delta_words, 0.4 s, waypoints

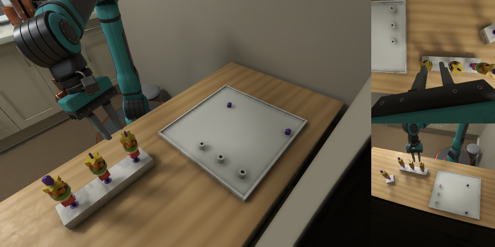R -204 339 338, 29 94 -18, -52 -1 -86, 31. Camera 540, -4 70 72, 100 6 0

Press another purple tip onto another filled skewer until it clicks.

R right 90 down 10 away 80 ccw 9
